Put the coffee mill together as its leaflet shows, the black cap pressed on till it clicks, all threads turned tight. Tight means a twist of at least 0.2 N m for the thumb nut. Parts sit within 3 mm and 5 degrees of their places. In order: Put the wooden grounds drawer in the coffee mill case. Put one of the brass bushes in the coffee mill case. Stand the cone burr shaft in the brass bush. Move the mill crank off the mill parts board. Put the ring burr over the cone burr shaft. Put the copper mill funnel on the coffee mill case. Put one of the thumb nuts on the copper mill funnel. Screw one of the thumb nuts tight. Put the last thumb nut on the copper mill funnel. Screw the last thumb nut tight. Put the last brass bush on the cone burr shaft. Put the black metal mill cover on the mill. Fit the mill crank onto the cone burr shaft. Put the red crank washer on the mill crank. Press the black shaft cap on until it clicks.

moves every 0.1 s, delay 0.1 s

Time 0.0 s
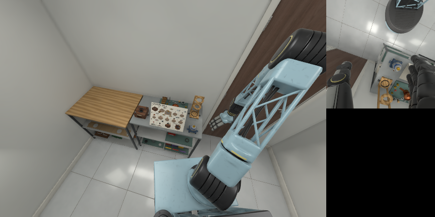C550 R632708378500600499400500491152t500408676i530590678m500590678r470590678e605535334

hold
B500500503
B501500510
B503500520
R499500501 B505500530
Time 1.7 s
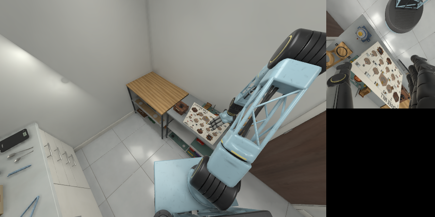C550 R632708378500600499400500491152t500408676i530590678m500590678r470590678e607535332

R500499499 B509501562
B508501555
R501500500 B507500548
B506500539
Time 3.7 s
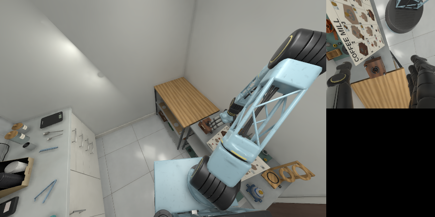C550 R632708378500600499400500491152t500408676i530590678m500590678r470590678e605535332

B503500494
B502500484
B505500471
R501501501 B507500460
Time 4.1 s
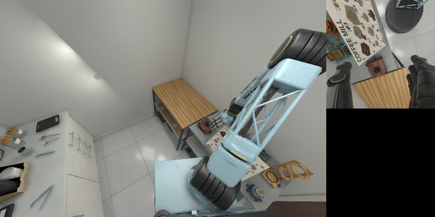C550 R632708378500600499400500491152t500408676i530590678m500590678r470590678e604535335

B509500450
B510499442
R501499499 B511499435
R501500500 B512499430
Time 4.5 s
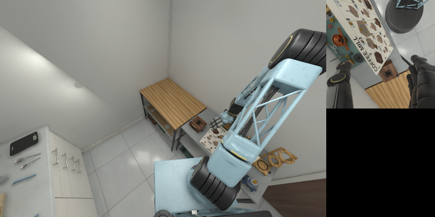C550 R633708378500600499400500491152t500408676i530590678m500590678r470590678e603535335

B513499427
B514499426
B513499427
B513499430
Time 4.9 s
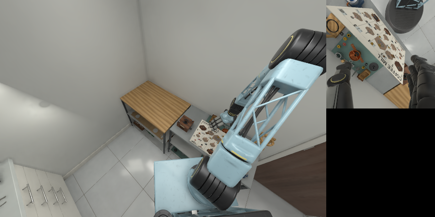C550 R633708378500600499400500491152t500408676i530590678m500590678r470590678e603535335

B512499435
B511499442
B509499451
B507499461
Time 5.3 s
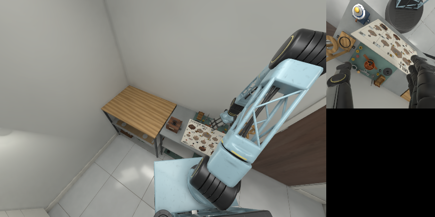C550 R633708378500600499400500491152t500408676i530590678m500590678r470590678e604535334

B505500471
R499499500 B503500482
R498500501
R498500501
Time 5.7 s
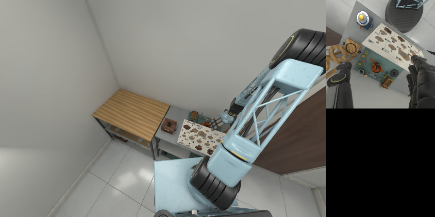C550 R632708378500600499400500491152t500408676i530590678m500590678r470590678e605535334

hold
hold
R499501502
R497503507500501500500t500504500i500496500m500496500r500496500
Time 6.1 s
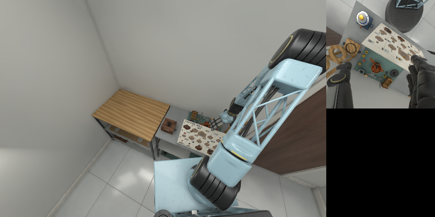C550 R632708378500600499400500491152t500408676i530590678m500590678r470590678e605535334

R493508517500502500500t500507500i500493500m500493500r500493500
R490513526500504500500t500510500i500490500m500490500r500490500
R486518536500505499500t500510499i500490499m500490499r500490499
R484521542501506499500t500509499i500490499m500490499r500490499
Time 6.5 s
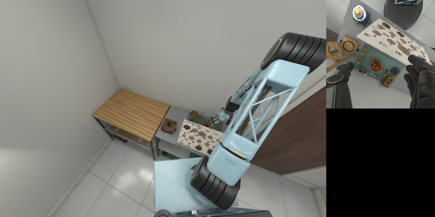C550 R629712387500600499400500495141t500416676i530581679m500581679r470581679e604539340

R482522545501506499500t500507500i500490500m500490500r500490500
R482522545501506499500t500507500i500490500m500490500r500490500
R482522546501506499500t500507500i500489500m500489500r500489500
R482522546501507499500t500507500i500488500m500488500r500488500
